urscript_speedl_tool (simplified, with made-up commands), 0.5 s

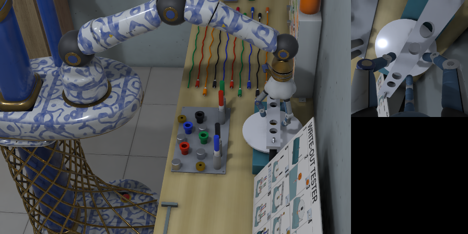R 226 1184 1256, -3 100 0, 99 3 -12, 65, tips 0 -41 147, 35 20 146, -35 20 146. Base. Camera 1302, -5 68 73, 100 7 0

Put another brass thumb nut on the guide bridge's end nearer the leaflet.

speedl(in_tool([-0.014, -0.030, -0.067, 0.00, 0.02, 0.02]), a=5)
rq_move(161)
set_thumb([0.000, 0.015, -0.002])
set_index([-0.014, -0.008, -0.002])
set_middle([0.014, -0.010, -0.002])
set_base([0.000, 0.000, 0.000])
